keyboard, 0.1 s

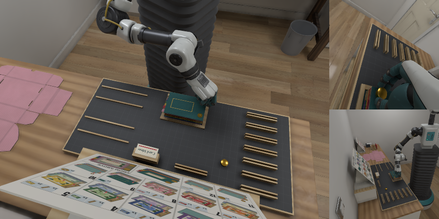R 132 650 449, 0 100 0, 83 0 -55, 16, tips 15 29 124, 24 59 125, 5 60 125, -10 41 57, -21 41 52. Base. Camera 725, -2 85 53, 100 3 0

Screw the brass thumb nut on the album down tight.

> e11 x15
